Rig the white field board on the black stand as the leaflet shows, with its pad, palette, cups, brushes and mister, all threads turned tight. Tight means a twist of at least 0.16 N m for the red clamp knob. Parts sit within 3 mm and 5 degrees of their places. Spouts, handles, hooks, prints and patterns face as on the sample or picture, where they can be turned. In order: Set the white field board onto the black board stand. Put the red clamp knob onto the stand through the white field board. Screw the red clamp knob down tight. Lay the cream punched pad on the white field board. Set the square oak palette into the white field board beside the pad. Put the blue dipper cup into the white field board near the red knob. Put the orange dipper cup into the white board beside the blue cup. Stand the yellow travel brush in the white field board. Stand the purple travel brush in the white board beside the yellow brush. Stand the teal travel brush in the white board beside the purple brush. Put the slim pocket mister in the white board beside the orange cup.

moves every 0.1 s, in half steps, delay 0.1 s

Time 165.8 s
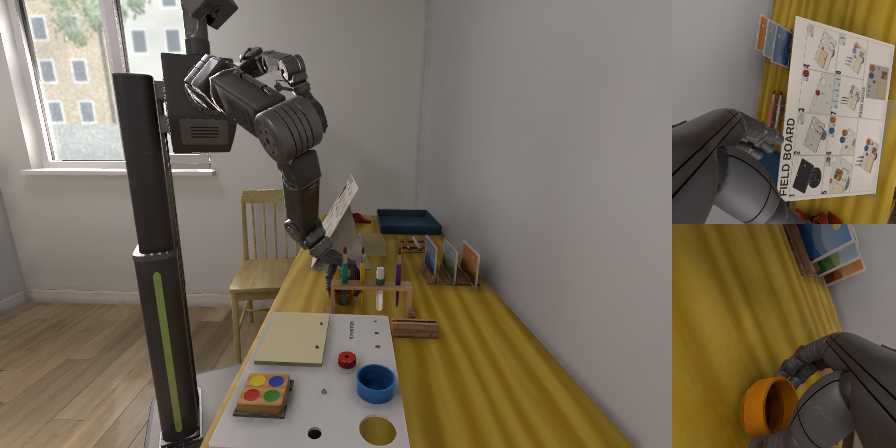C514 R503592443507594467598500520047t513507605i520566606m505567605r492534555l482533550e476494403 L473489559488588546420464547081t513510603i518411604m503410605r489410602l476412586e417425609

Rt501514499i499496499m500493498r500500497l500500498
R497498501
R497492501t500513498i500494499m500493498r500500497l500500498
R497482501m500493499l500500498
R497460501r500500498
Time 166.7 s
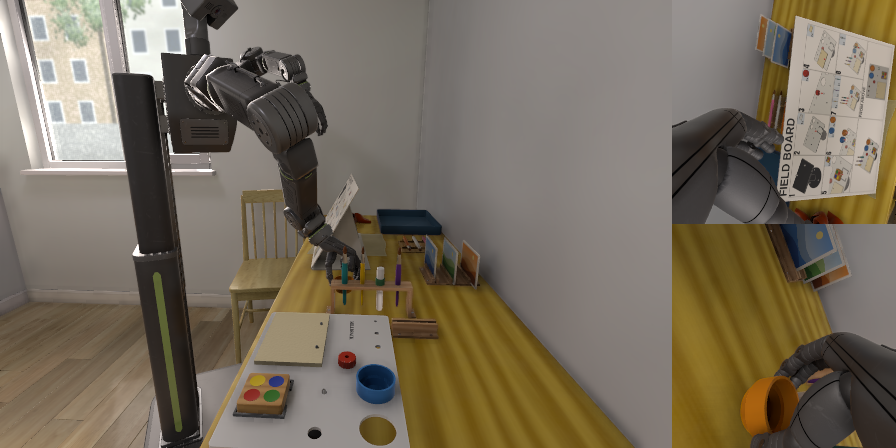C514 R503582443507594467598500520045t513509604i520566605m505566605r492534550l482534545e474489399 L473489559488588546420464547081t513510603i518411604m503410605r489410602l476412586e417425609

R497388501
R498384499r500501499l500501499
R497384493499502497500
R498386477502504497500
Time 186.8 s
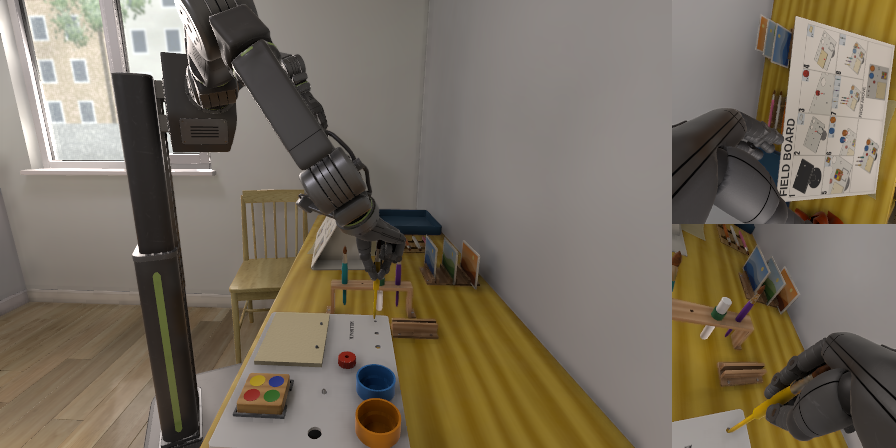C514 R515553382506600507575491566000t512534604i521548606m505541604r491536547l481535543e455455385 L473489559488588546420464547081t513510603i518411604m503410605r489410602l476412586e417425609

R496504499504500493500
R496508499
R497512501
R497514501
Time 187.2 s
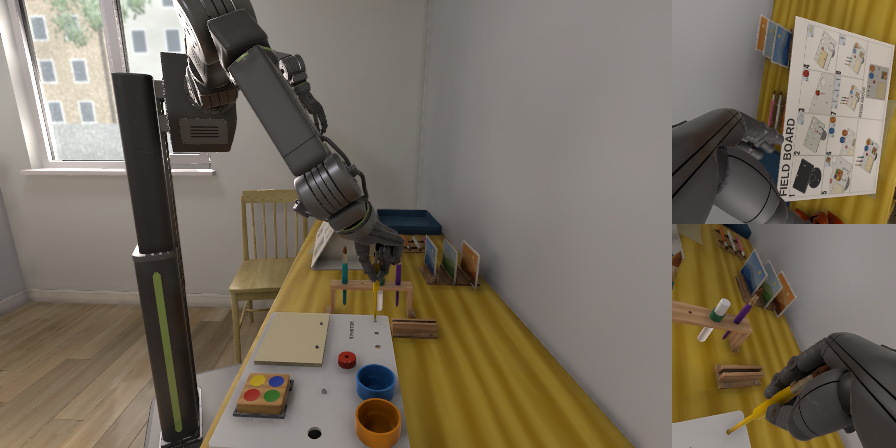C514 R514554382509599509574487566000t512534604i521548606m505541604r491536547l481535543e454457384 L473489559488588546420464547081t513510603i518411604m503410605r489410602l476412586e417425609

R497518501
R497516501t501510497
R496514502
hold
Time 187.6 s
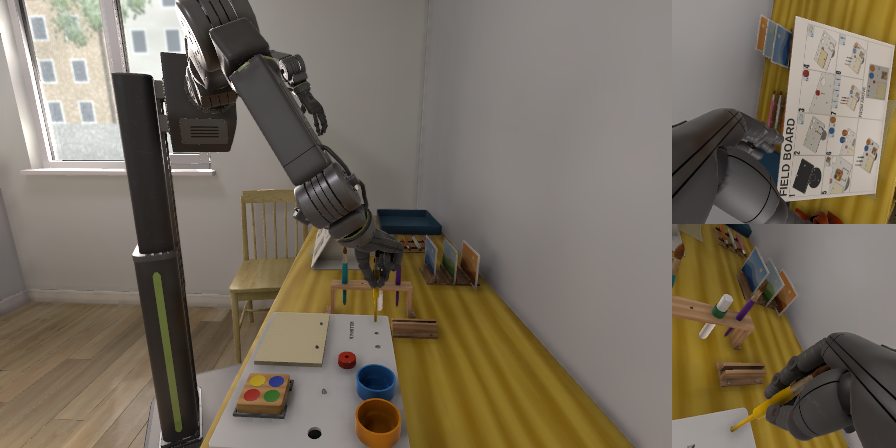C514 R515557382509599510574487566000t512533604i521548606m505541604r491536547l481535543e455459384 L473489559488588546420464547081t513510603i518411604m503410605r489410602l476412586e417425609

hold
hold
hold
R497508501
R497520501
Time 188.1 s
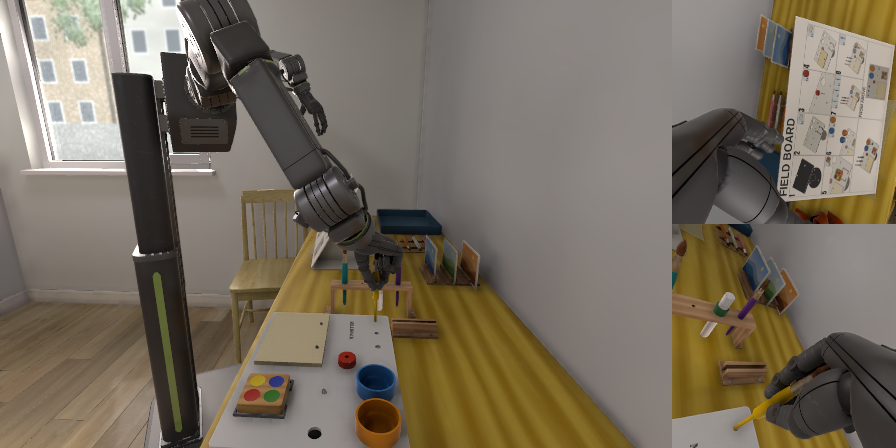C514 R514558382509599510574487566000t512534604i521548606m505541604r491536547l481535543e455460384 L473489559488588546420464547081t513510603i518411604m503410605r489410602l476412586e417425609

R497536501
R499548502
R499550502
R499542502t501508497i498493498m500498499
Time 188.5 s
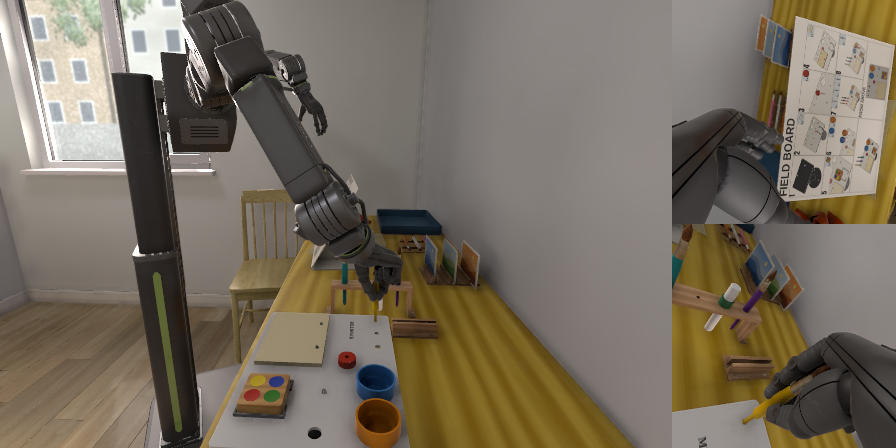C514 R514564382509599510574487566000t512534604i521548606m505541604r491536547l481535543e456464384 L473489559488588546420464547081t513510603i518411604m503410605r489410602l476412586e417425609

R497528501499500497500t500503499i499498499m500499499
R497518501t500499500i500501500m500501500
R496510502t500499500m500502500
R496508502t500498500i500501500m500503500
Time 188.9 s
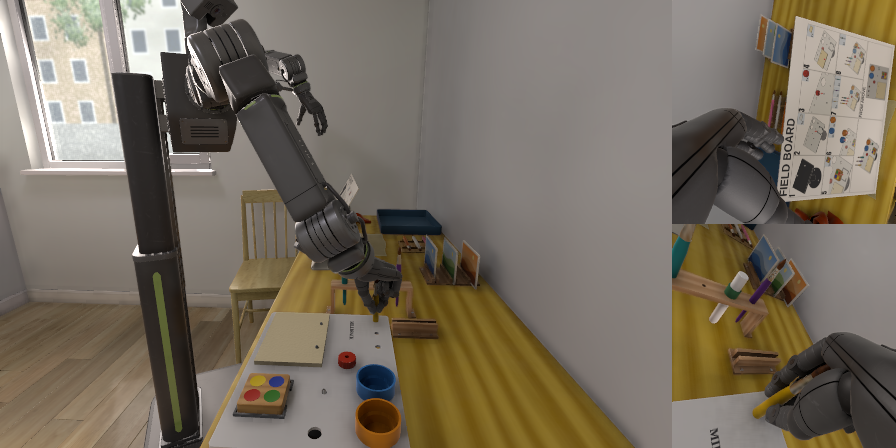C514 R515569382510599510574486566000t512532604i522550606m505541604r491536547l481535543e457470385 L473489559488588546420464547081t513510603i518411604m503410605r489410602l476412586e417425609

Rt500498500i500502500m500504501
R497506501t500494500i500505499m500510501r500499501l500499501
Rt500491500i499508499m500516502r500500503l500500502
Rt501493500i498505499m500517501r500499505l500499503
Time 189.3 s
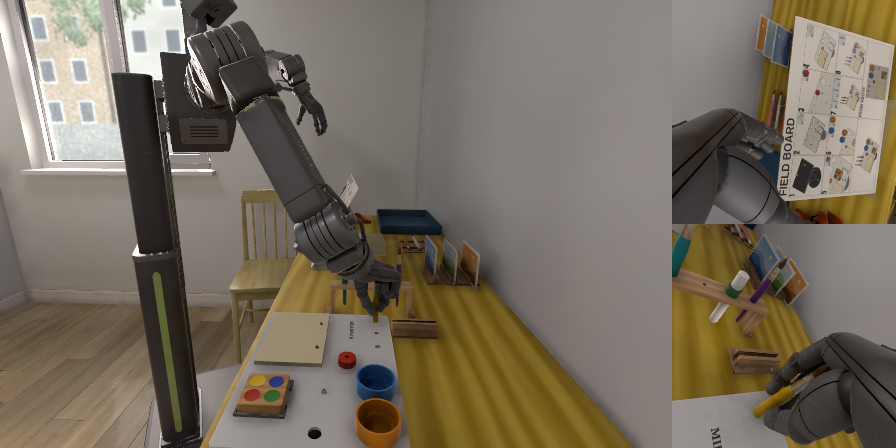C514 R515569382510599510574486566009t512528604i522553606m505547604r491536548l481535544e457471385 L473489559488588546420464547081t513510603i518411604m503410605r489410602l476412586e417425609

Rm500509501r500499503l501498505
Rm500501500r501498504
Ri500499500m500497500l500500501
Rr500499502l500500502
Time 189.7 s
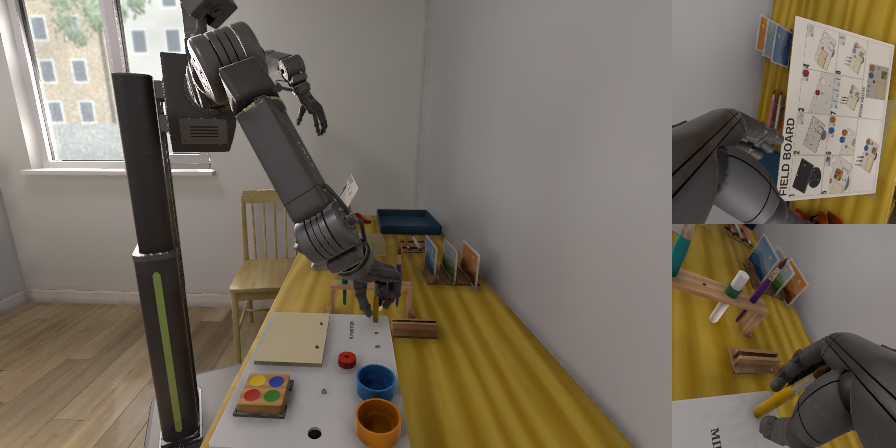C514 R515569382510599510574486566022t513523604i520557605m505559605r492534553l482533548e458471385 L473489559488588546420464547081t513510603i518411604m503410605r489410602l476412586e417425609

Rr500500502
R497496501
R497484501
R497462501
R497438501
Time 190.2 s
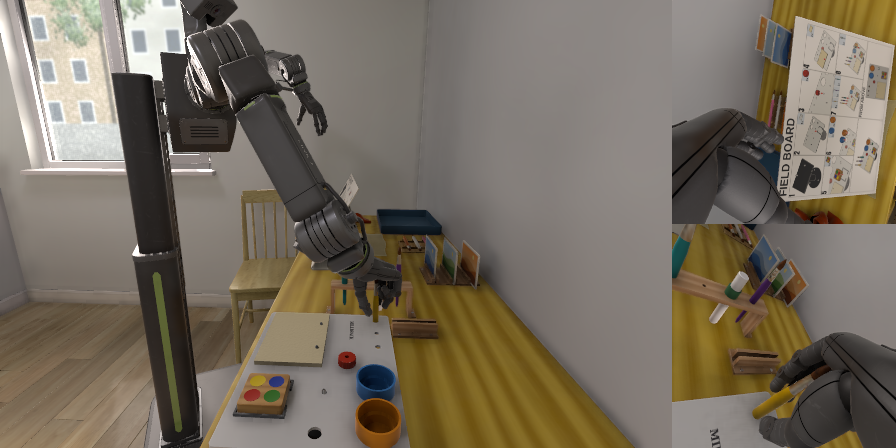C514 R515568382510599510574486566021t513523604i520556605m505557605r492534555l482533550e457470385 L474489559488588546420464547081t513510603i518411604m503410605r489410602l476412586e417425609

R496418502
R497408505502498501500
R500404514502494504500e478430500
R508404524506488506500t500496500i500504500m500503500
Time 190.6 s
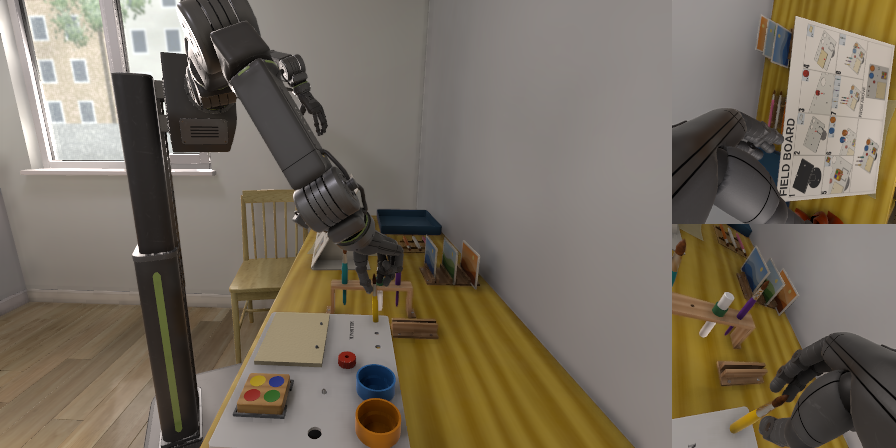C514 R515556382509599510574487566021t513523604i520556605m505557605r492534555l482533550e455460384 L473489559488588546420464547081t513510603i518411604m503410605r489410602l476412586e417425609

R518406546511480512500
R527414567516474516500
R536432589518468519500
R543450604517464518500
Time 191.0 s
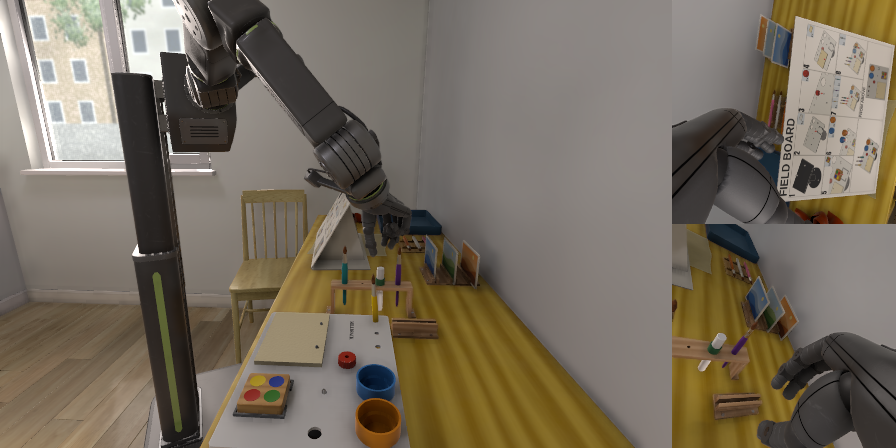C514 R518541390502599516567487573028t513519604i520560605m505559605r492534555l482533550e454451385 L473489559488588546420464547081t513510603i518411604m503410605r489410602l476412586e417425609

R546474615510464514500
R546494618501466506500
R543518618489466498500
R540538616481468489500
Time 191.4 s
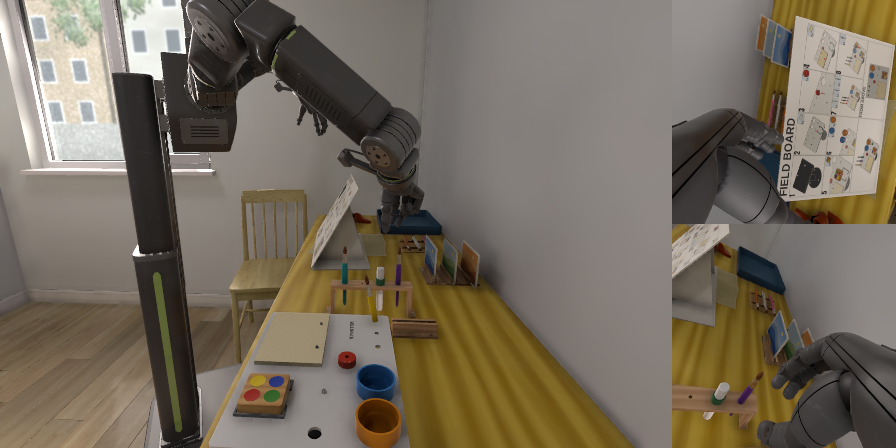C514 R525538408491598519552488584028t513519604i520560605m505559605r492534555l482533550e459455386 L474489559488588546420464547081t513510603i518411604m503410605r489410602l476412586e417425609

R536556604475470483500
R532566589476474479500
R525560563479478481500
R517548543484484484500
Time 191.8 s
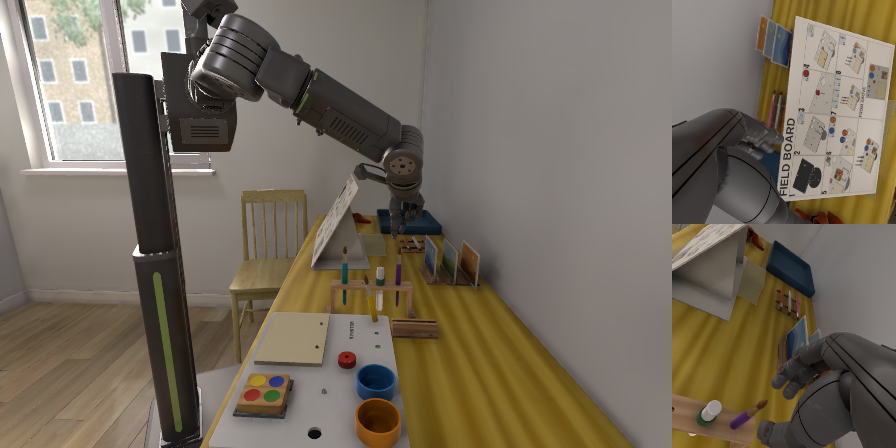C514 R531547424495600506537496593028t513519604i520560605m505559605r492534555l482533550e462469387 L473489559488588546420464547081t513510603i518411604m503410605r489410602l476412586e417425609

R509530523
hold
R498504506
hold
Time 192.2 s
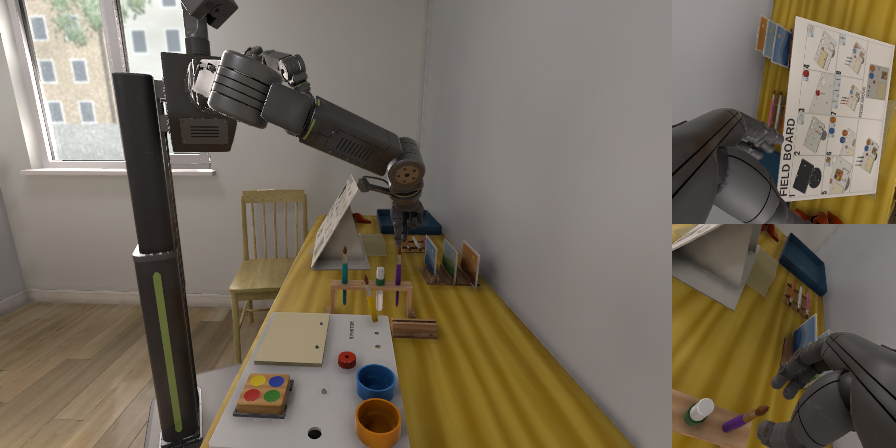C514 R533552427500600500532500595028t513519604i520560605m505559605r492534555l482533550e462480388 L473489559488588546420464547081t513510603i518411604m503410605r489410602l476412586e417425609

hold
hold
R497508501
R497522501
R498540499
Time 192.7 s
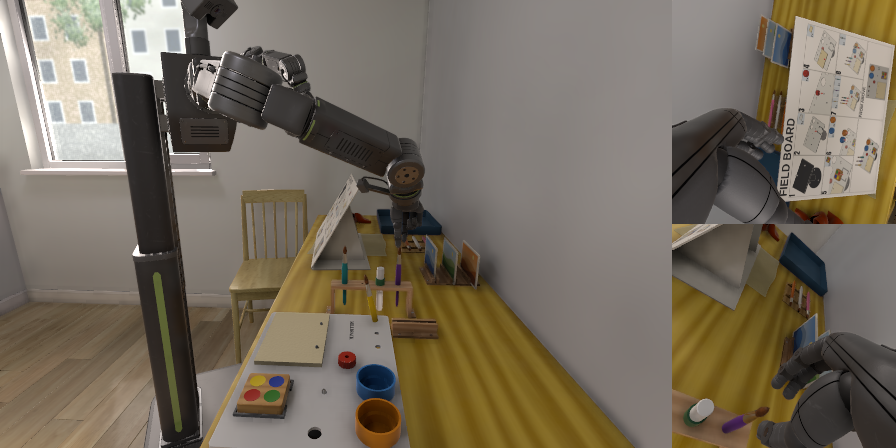C514 R533553428500600500532500595028t513519604i520560605m505559605r492534555l482533550e462480388 L473489559488588546420464547081t513510603i518411604m503410605r489410602l476412586e417425609

R498554499t500502500i500497500m500498500
R498562499498500499500t500505500i500495500m500496500
R497562501i500495500m500496500
R497552501t500504500i500495500m500496500
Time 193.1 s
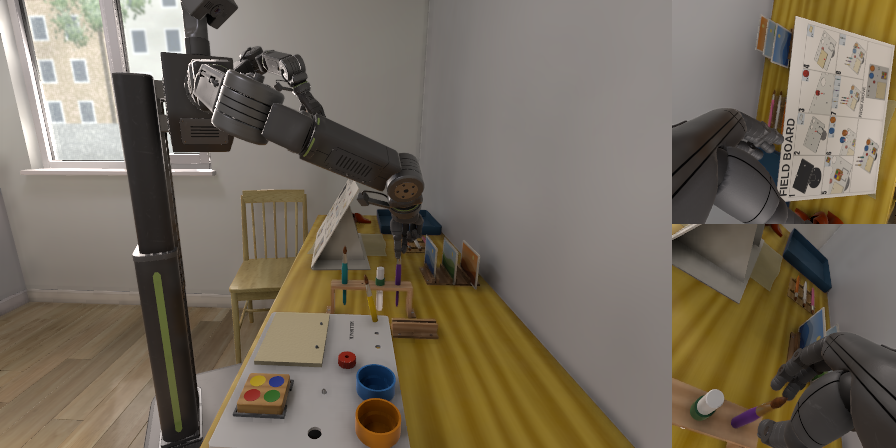C514 R533560427500600500532500595024t513521604i520557605m505558605r492534555l482533550e462487390 L473489559488588546420464547081t513510603i518411604m503410605r489410602l476412586e417425609

R496538502t500503500i500495500m500496500
R496522502t500503500i500495500m500496500
Rt500503500i500495500m500496500
Rt500504500i500495500m500496500
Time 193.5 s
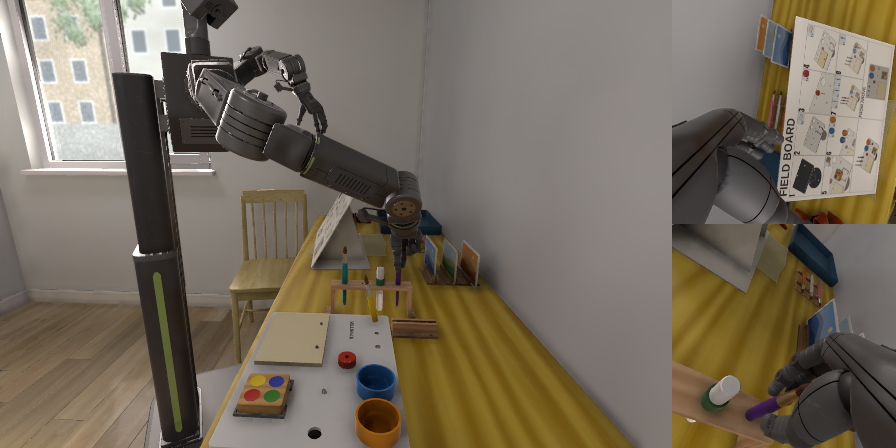C514 R533568427500600500532500595014t513525604i520551605m505552605r492534555l482533550e462493392 L473489559488588546420464547081t513510603i518411604m503410605r489410602l476412586e417425609

Rt500504500i500495500m500496500
Rt500504500i500494500m500496500
Rt500499500m500499500
Rt500504499i499498499m500499499
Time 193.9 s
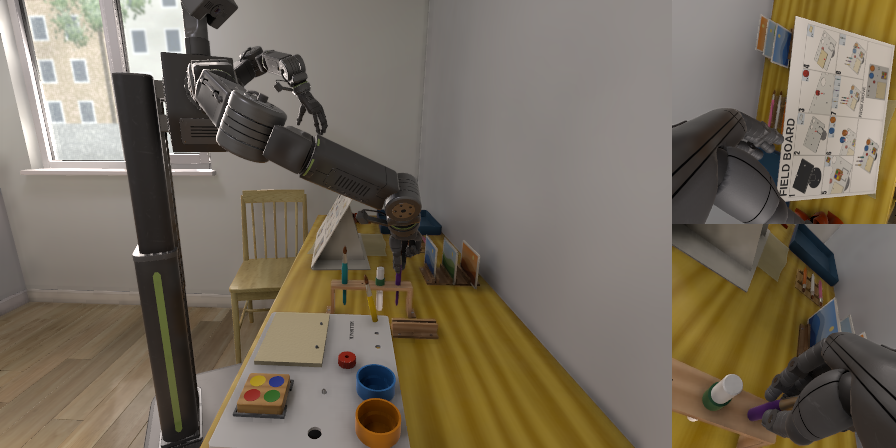C514 R533568427501600500532500595006t513529605i520546606m505548605r492534555l482533550e462493392 L473489559488588546420464547081t513510603i518411604m503410605r489410602l476412586e417425609

Rt501510497i498498498m500497498r500500498l501500498
Rt501511496i499498498m500496498
Rt501507498m500497499r500500497l501500498
Rt501507498i499496499m500495498l500500498
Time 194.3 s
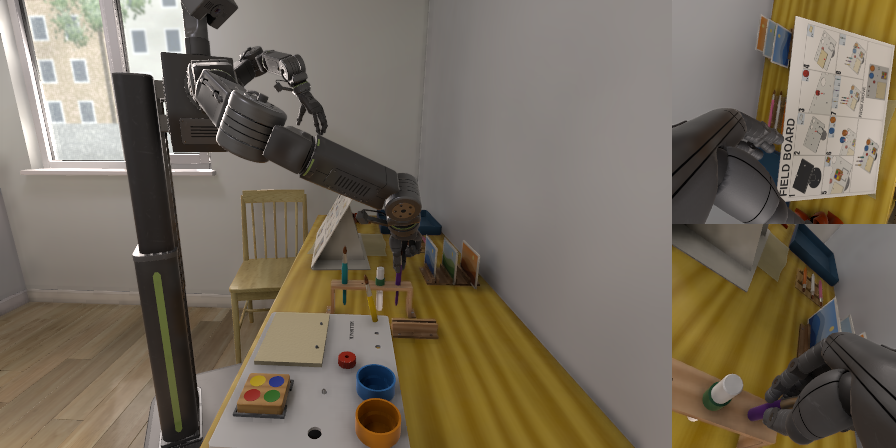C514 R533568427500600500532500595004t513530604i520545605m505549605r492534554l482533549e462493392 L473489559488588546420464547081t513510603i518411604m503410605r489410602l476412586e417425609

R497490501r500500498l500500498
R497478501r500500498l500500498
R497458501
R497440501t500508498m500495498r500500498l500501498
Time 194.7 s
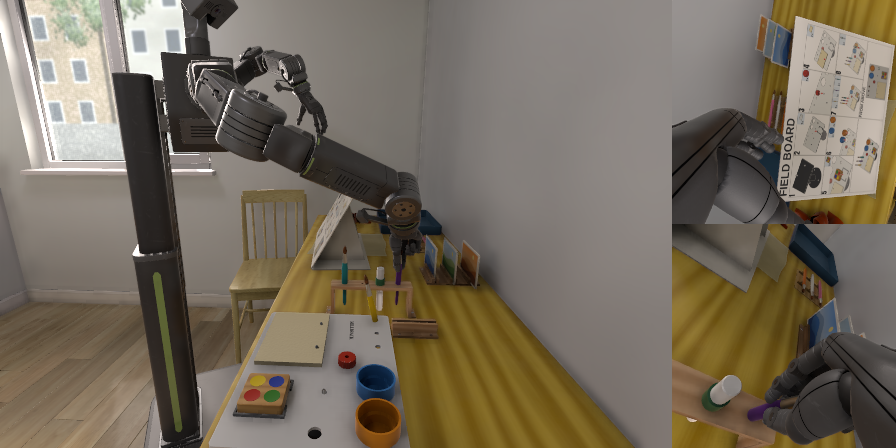C514 R533567427501600500532500595004t513530604i520544605m505548605r492533551l482533546e462492392 L473489559488588546420464547081t513510603i518411604m503410605r489410602l476412586e417425609

R497424501501502498500
R497412498502504497500r500500498l500501498
R493404496507508493500
R492396494512514489500t501509497i499496498m500494497r500501499
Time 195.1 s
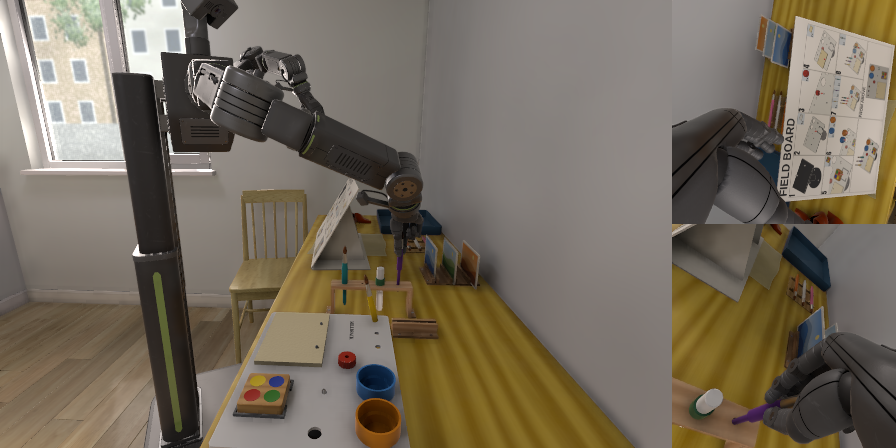C514 R533557427501600500533500595004t513530604i520544605m505548605r492533549l482534544e462483389 L473489559488588546420464547081t513510603i518411604m503410605r489410602l476412586e417425609

R490392491517520482500t501511496i499495498m500493497l500501499
R486388481519528479500r499501499
R483390464521534476500m499493497r499501499
R477392451521536476500
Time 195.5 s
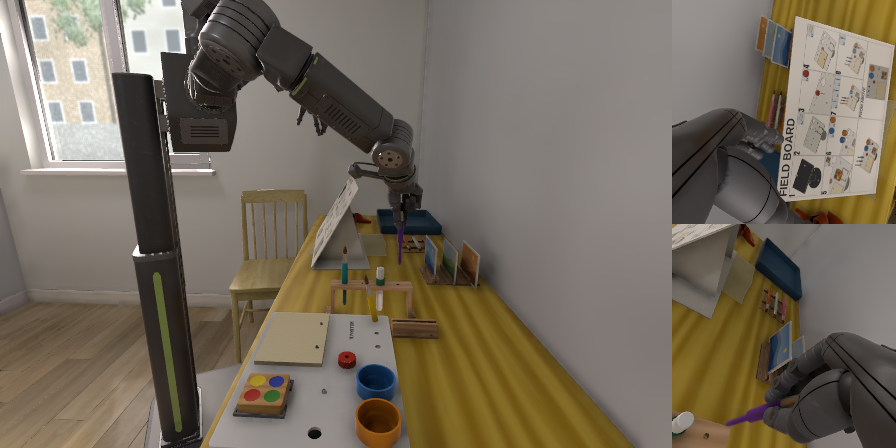C514 R532540427510599507540489591003t513531604i520544605m506549605r492534548l482535543e461458387 L473489559488588546420464547081t513510603i518411604m503410605r489410602l476412586e417425609

R474400439524536475500
R469410431524536475500
R463424422525536473500
R460438416524534475500
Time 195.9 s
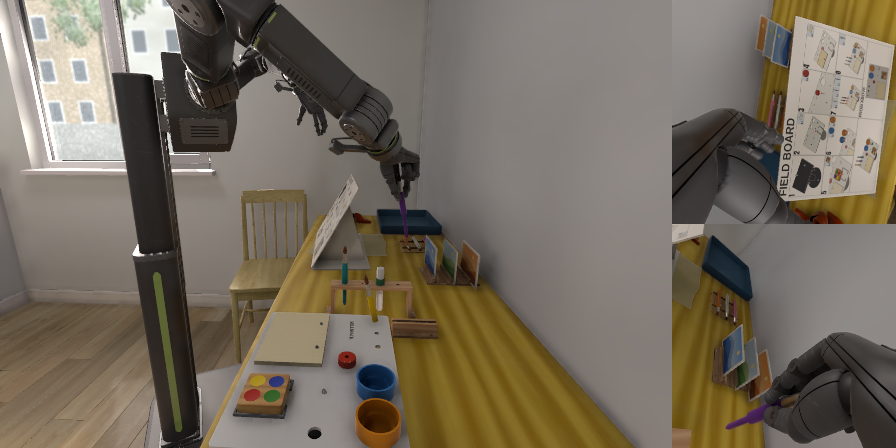C514 R530524418526595515554472580002t513531604i520544605m505549605r491535547l482535543e448445385 L473489559488588546420464547081t513510603i518411604m503410605r489410602l476412586e417425609

R459454410519534482500
R459470403514534490500
R461488401508534503500
R462506399502534516500
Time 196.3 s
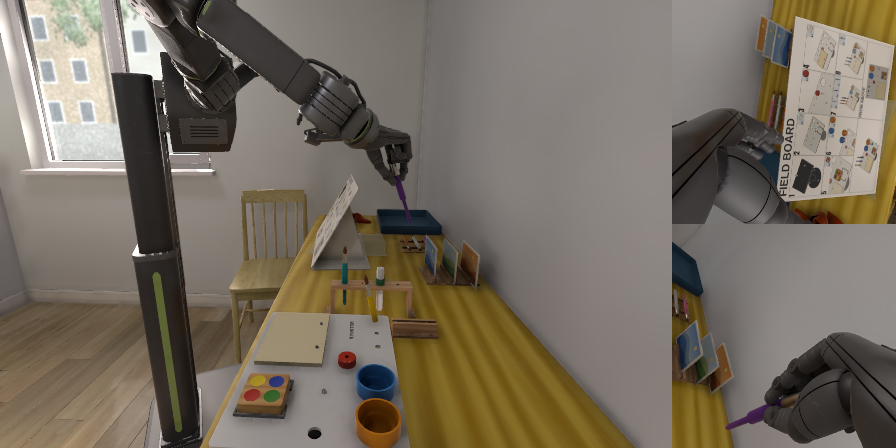C514 R524515404540590520564457564002t513531604i520544605m505549605r491535547l482535543e433443382 L473489559488588546420464547081t513510603i518411604m503410605r489410602l476412586e417425609

R464526406498534525500
R467542413494534530500
R472560421493534532500
R475576430492534533500
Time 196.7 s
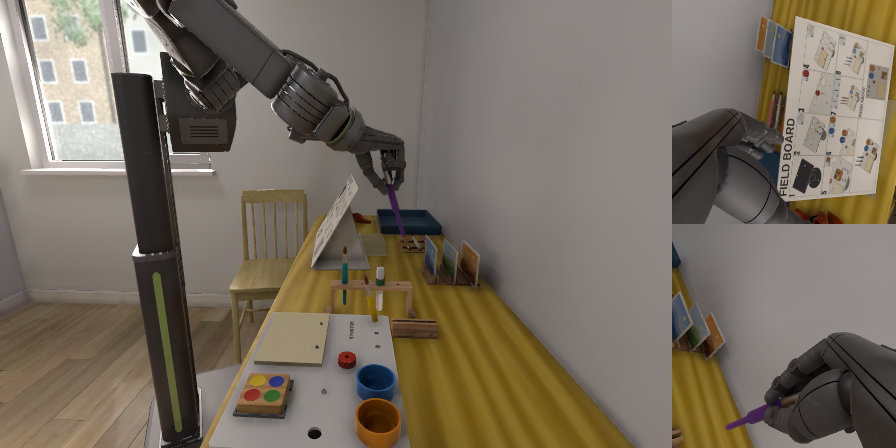C514 R519518388533593513579465551002t513531604i520544605m505549605r491535547l482535543e431440383 L473489559488588546420464547081t513510603i518411604m503410605r489410602l476412586e417425609

R479588442492532533500
R484596453492532533500i499497499m500492496r500501499
R487600465492532533500
R491596474493530532500
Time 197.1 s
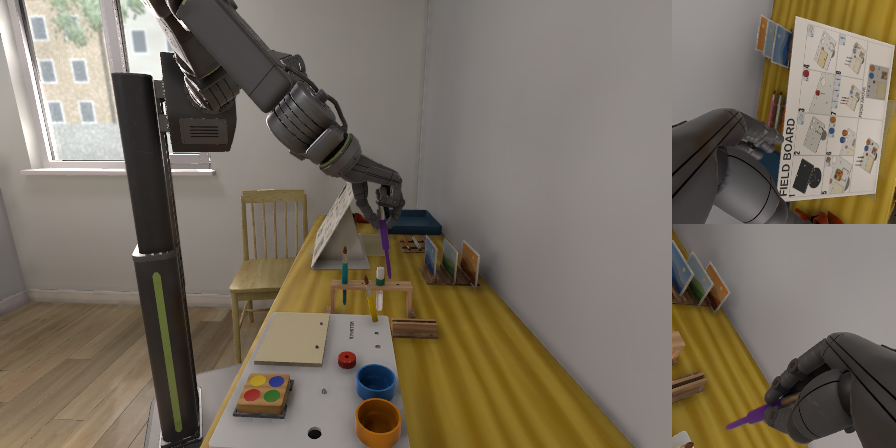C514 R515532377517598505592482536002t513531604i520544605m505549605r491535547l482535543e437441383 L473489559488588546420464547081t513510603i518411604m503410605r489410602l476412586e417425609

R493580486495526525500
R494558491495518518500
R495534497496512509500
hold
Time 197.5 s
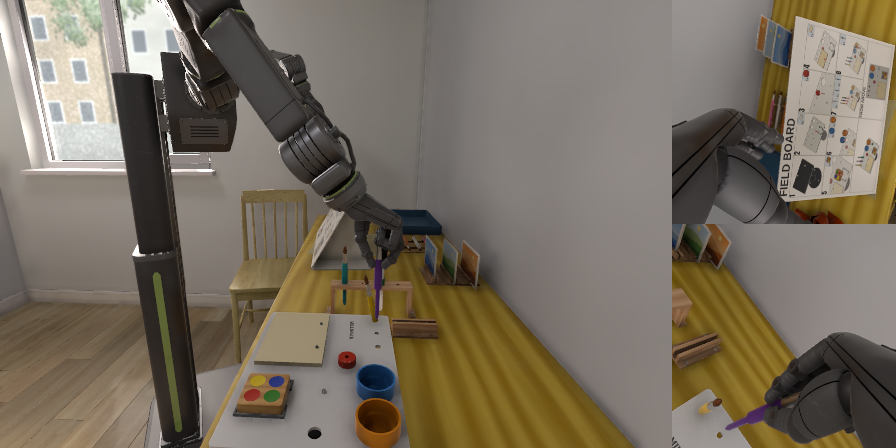C514 R514546374502600501597497522002t513531604i520544605m505549605r491536547l482535543e446446384 L474489559488588546420464547081t513510603i518411604m503410605r489410602l476412586e417425609

hold
hold
R497498501
Rt500509497
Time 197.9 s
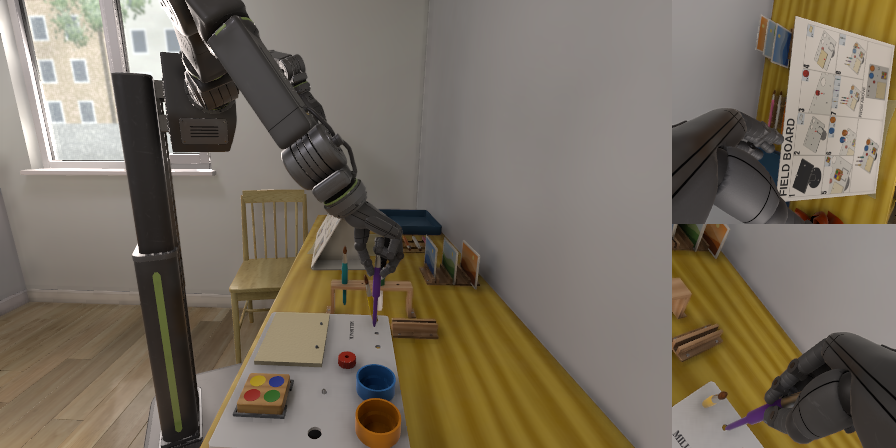C514 R514548373501600500598499520002t513531604i520544605m505549605r491536547l482535543e447447384 L473489559488588546420464547081t513510603i518411604m503410605r489410602l476412586e417425609

hold
R499502502498500499500
R499506504497500498500
R501510506
R501514506495498497500
R499514504
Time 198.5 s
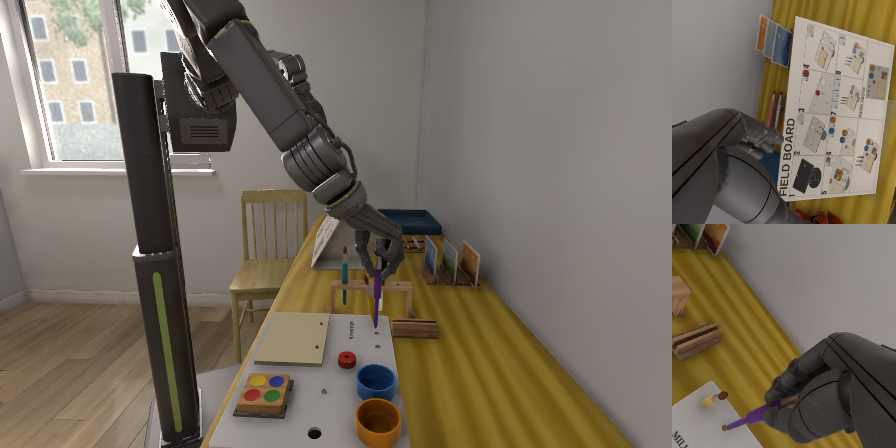C514 R514549374501600499598499520002t513531604i520544605m505549605r491536547l482535543e447448383 L473489559488588546420464547081t513510603i518411604m503410605r489410602l476412586e417425609

R499514502
R499514502
R499516502
R496516502
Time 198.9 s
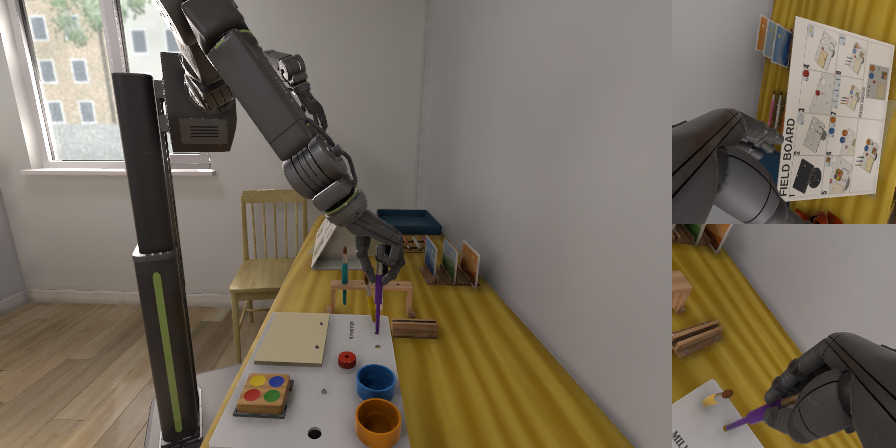C514 R514551374502600497598498521002t513531604i520544605m505549605r491536547l482535543e446451383 L473489559488588546420464547081t513510603i518411604m503410605r489410602l476412586e417425609

R497514501
hold
hold
hold
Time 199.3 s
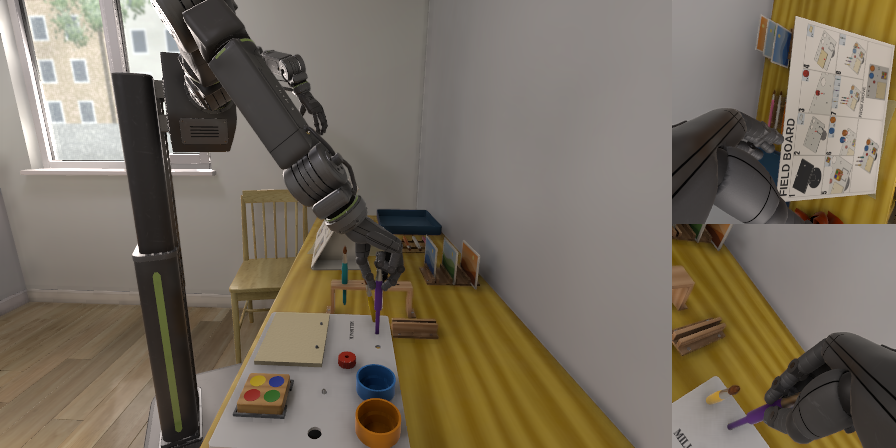C514 R514554374502600497598498520002t513531604i520544605m505549605r491536547l482535543e447453382 L473489559488588546420464547081t513510603i518411604m503410605r489410602l476412586e417425609

hold
R498508503t499509497i500498499m499491495
R498520503
R497536501
R496548499
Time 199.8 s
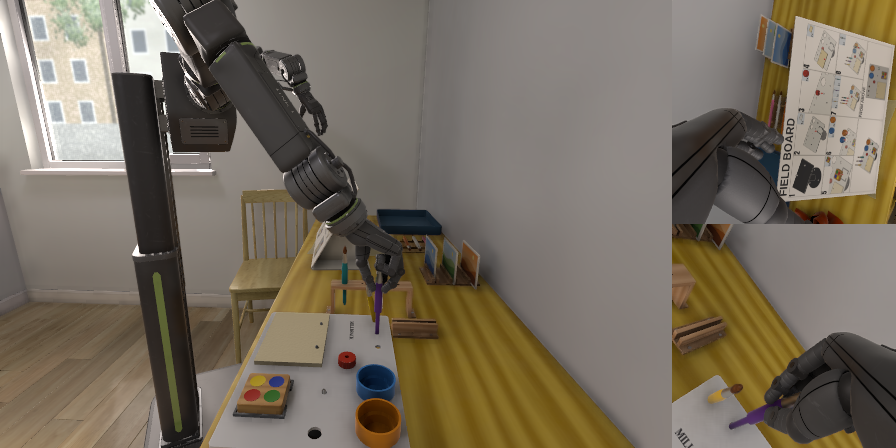C514 R514555374502600497598498521002t513531604i520544605m504548605r491536547l482535543e447454382 L473489559488588546420464547081t513510603i518411604m503410605r489410602l476412586e417425609

R497548501
R497542501t499507498i500499500m500494497
R499528502t500502499m500498499
R499518502t500499500i500501500m500501500
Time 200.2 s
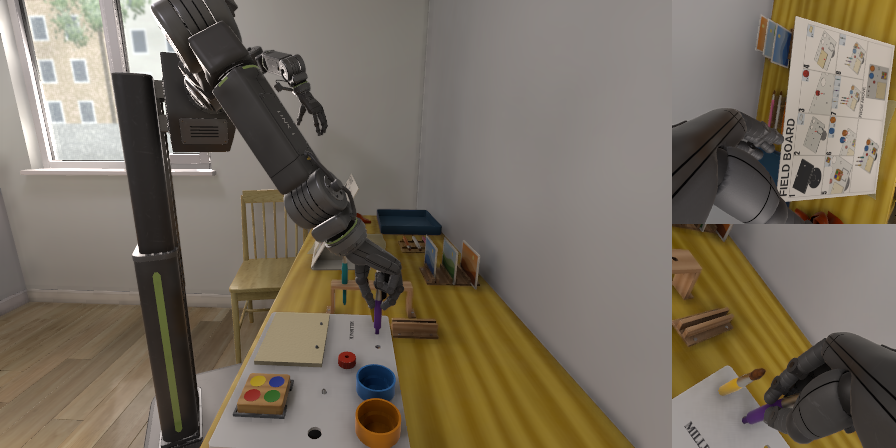C514 R514563374502600497598498521002t513531604i520544605m504548605r491536547l482535543e449460382 L473489559488588546420464547081t513510603i518411604m503410605r489410602l476412586e417425609

R497510501t500499500m500501500
R497506501t500498500i500503500m500502500
R496504502t500498500i500503500m500502500
R497504501t500494500i500508500m500506500r500499501l500499501
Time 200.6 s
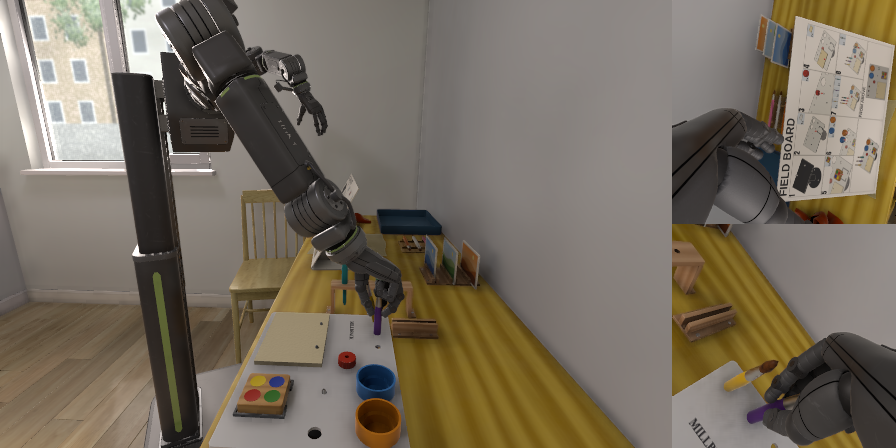C514 R514566374502600497598498520006t513529604i520545605m504550605r491536547l482535543e449463382 L473489559488588546420464547081t513510603i518411604m503410605r489410602l476412586e417425609

Rt500493500i500511500m501507500r500498503
Rt500495500m501505500r500499505l500498504
Rm501502500l500499503
R498498503r500500502l501498503
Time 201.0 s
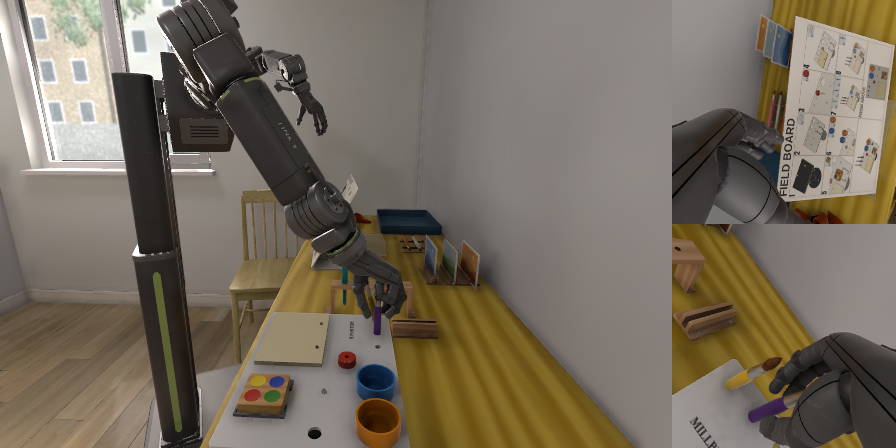C514 R514566374502600497598498521021t512522604i520555605m504557605r492534550l482534544e450463382 L473489559488588546420464547081t513510603i518411604m503410605r489410602l476412586e417425609

Rr500500502l501500504
Rl501500503
Rr500500502
R497498501r500500502l500500501
